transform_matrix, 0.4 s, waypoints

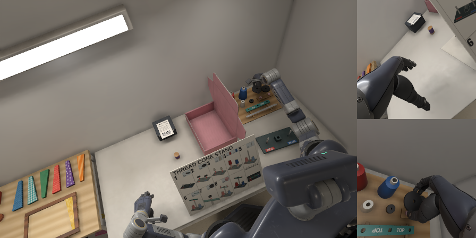R 610 -509 106, 0 -1 -100, 85 -52 1, 50, tips 15 13 124, 24 78 125, 6 79 125, -10 41 58, -21 39 53. L 400 381 125, 0 0 -100, -90 43 0, 96, tips 15 12 123, 21 -106 124, 4 -106 125, -13 -107 122, -28 -104 102. Base. Camera 59 242 1151, 54 -20 -82, -56 -81 -18
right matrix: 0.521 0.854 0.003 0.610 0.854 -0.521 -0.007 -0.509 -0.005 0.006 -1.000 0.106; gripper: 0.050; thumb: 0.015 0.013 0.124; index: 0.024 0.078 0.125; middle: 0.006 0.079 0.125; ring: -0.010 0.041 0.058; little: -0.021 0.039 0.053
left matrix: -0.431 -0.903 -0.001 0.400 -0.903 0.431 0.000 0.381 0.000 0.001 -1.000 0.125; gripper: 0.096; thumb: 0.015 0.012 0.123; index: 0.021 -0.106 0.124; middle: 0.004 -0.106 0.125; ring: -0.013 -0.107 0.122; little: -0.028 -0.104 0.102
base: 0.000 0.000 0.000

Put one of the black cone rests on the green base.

right matrix: 0.392 0.920 -0.007 0.526 0.920 -0.392 0.002 -0.449 -0.001 -0.007 -1.000 0.106; gripper: 0.036; thumb: 0.017 0.031 0.122; index: 0.023 0.070 0.124; middle: 0.006 0.071 0.123; ring: -0.011 0.042 0.056; little: -0.021 0.041 0.051
left matrix: -0.431 -0.903 0.000 0.401 -0.903 0.431 0.000 0.381 0.000 0.000 -1.000 0.125
